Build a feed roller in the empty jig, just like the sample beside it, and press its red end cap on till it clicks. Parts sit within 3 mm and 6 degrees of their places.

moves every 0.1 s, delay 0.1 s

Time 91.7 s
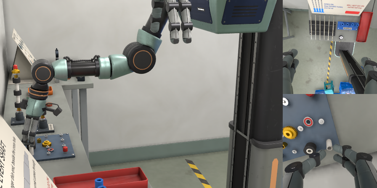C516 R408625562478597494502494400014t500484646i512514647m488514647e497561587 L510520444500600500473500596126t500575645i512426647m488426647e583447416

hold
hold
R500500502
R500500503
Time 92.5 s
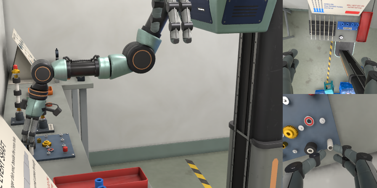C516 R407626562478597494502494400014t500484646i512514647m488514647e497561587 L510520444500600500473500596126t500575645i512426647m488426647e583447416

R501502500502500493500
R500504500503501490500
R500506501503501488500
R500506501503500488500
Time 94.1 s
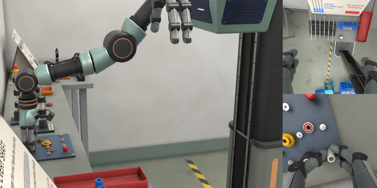C516 R408634562500600500500500400003t500489645i512508647m488509647e481551583 L510520444500600500473500596126t500575645i512426647m488426647e583447416

Rm500495498
Ri500495498m500494498
hold
hold
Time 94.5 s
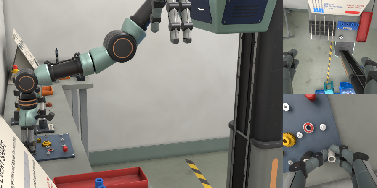C516 R408634562500600500500500400002t500489645i512509646m488509647e481551583 L510520444500600500473500596126t500575645i512426647m488426647e583447416

R502490502m500495498
R501480505500499501500t500505498i500496498m500496498
R500472513499498505500
R500469521499496509500t500504498i500497499
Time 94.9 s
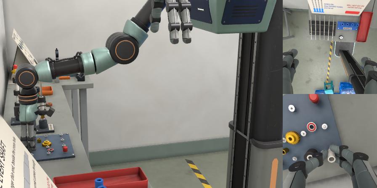C516 R408629563498600500501500400002t500489645i512509646m488509647e483552584 L510520444500600500473500596126t500575645i512426647m488426647e583447416

R500465529499494513500
R499459535499493516500
R499457538499492516500m500496499
R499458539500492515500
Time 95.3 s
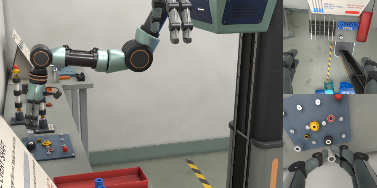C516 R407613575479598498509500400003t500489645i512509647m488509647e495561594 L510520444500600500473500596126t500575645i512426647m488426647e583447416

R497459541501492509500
R496463541502493502500t500504499
R495464543503493497500
R495465545504492495500
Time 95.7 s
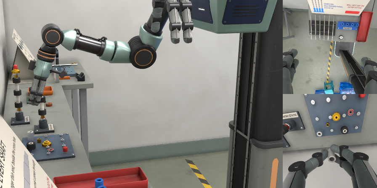C516 R406597591470595497520503402003t500489645i512509647m488509647e499561611 L510520444500600500473500596126t500575645i512426647m488426647e583447416

R495465545505492494500
R496466546505493493500
R497468545504493493500
R496470544503493492500
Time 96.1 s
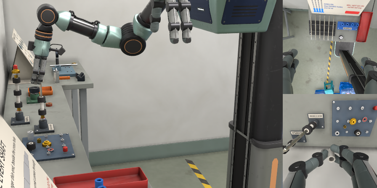C516 R404583610479598500531507405003t500489646i512509647m488509647e491552627 L510520444500600500473500596126t500575645i512426647m488426647e583447416

R496480539502494489500
R496490534500495486500
R497499525499497488500
R498501517500498492500
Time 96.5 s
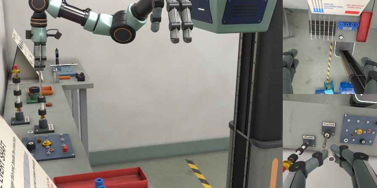C516 R403577626495600500540502408003t500489646i512509647m488509647e483541634 L510520445500600500473500596126t500575645i512426647m488426647e583447416

R500501509500499496500
hold
hold
hold
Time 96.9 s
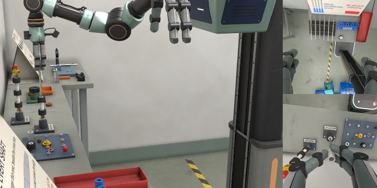C516 R402577629500600499541499409003t500489646i512509647m488509647e479539633 L510520445500600500473500596126t500575645i512426647m488426647e583447416

hold
hold
hold
R500499499
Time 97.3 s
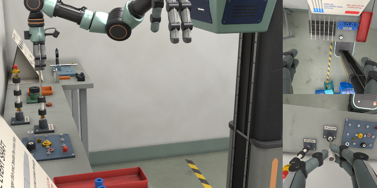C516 R402577629500600499541499409003t500489646i512509647m488509647e479539633 L510520445500600500473500596126t500575645i512426647m488426647e583447416

R501499499
hold
hold
hold
R501500501
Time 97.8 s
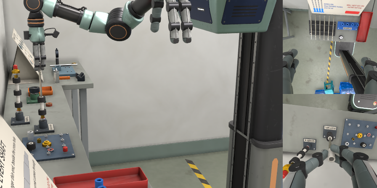C516 R402577628500600499541499409003t500489646i512509647m488509647e479539633 L510520445500600500473500596126t500575645i512426647m488426647e583447416

R502501501
R502502501
R502503501
R501504501
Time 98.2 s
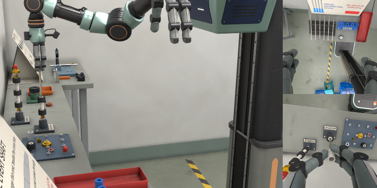C516 R402578629500600499541499409003t500489646i512509647m488509647e480539633 L510520445500600500473500596126t500575645i512426647m488426647e583447416

R501504500
R501503500
hold
hold
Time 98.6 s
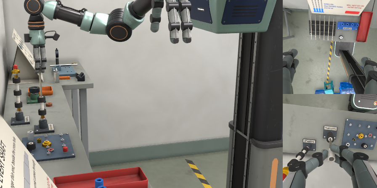C516 R402580629500600499541499409003t500489646i512509647m488509647e480539633 L510520445500600500473500596126t500575645i512426647m488426647e583447416

hold
hold
hold
R502498501
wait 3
R501508499
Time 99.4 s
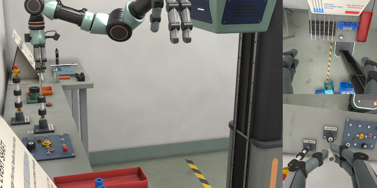C516 R403580629500600499541499409003t500489646i512509647m488509647e480539633 L510520445500600500473500596126t500575645i512426647m488426647e583447416

R501516499500500501500
R502520499498500504500
R502518500496500509500
R503518501495500513500
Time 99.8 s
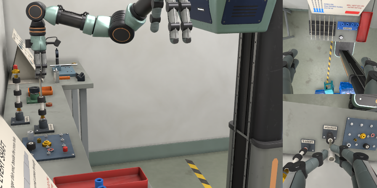C516 R402586628497600498541499409003t500489646i512509647m488509647e482541633 L510520444500600500473500596126t500575645i512426647m488426647e583447416

R503519502493500515500
R503519502492500516500
R503519501492500516500
R503517500493500515500
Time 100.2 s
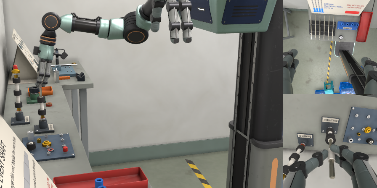C516 R403595629476596489541500409003t500489646i512509647m488509647e494543643 L510520445500600500473500596126t500575645i512426647m488426647e583447416

R502515500494500513500
R501515500496500508500
R500513500t500503499i500497499m500497499
R500510500499500501500t500501500i500499500m500499500
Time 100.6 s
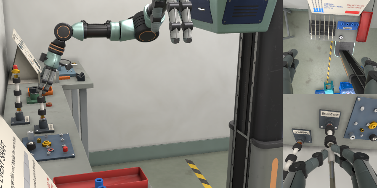C516 R403601629462591483541500409004t500489646i512510647m488510647e503543650 L510520445500600500473500596126t500575645i512426647m488426647e583447417

Rt500499500i500501500m500501500
R502501500t500498500i500502500m500502500
Rt500497499i500504500m500503499
Rt500496499i500506500m500504499
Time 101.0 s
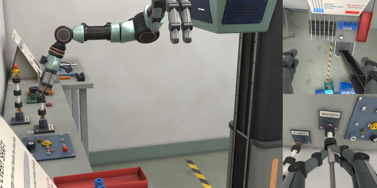C516 R403603629462591482541499409007t500487646i512510646m488511648e504544649 L510520444500600500473500596126t500575645i512426647m488426647e583447417

Rt500493500i500510501m500508499
Rt500495500i500510501m500506500
Ri500509501m500504500
Ri500508501m500501500
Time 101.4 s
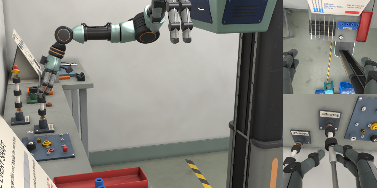C516 R403603629462591482541499409019t500481646i512517646m488518647e504544649 L510520445500600500473500596126t500575645i512426647m488426647e583447417

Ri500504501
Ri500498500
Ri500496500
R508497504
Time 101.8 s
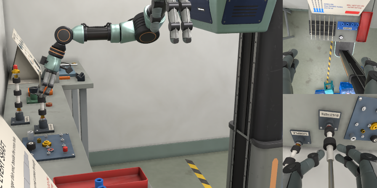C516 R403603629462591482541499409022t500481645i512521647m488518647e504544649 L510520444500600500473500596126t500575645i512426647m488426647e583447417

R516496507t500497500i500501500m500503500
R519499498500503500500t500494500i500505500m500506500
R518505484500506500500
R510512468500508500500
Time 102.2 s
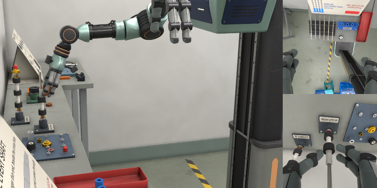C516 R408603628461591483539499408028t500477645i512521647m488522647e508541653 L510520445500600500473500596126t500575645i512426647m488426647e583447416

R502516458500510500500
R497519451500511500500
R494528445499510499500t500508500
R491534443497509497500t500518499
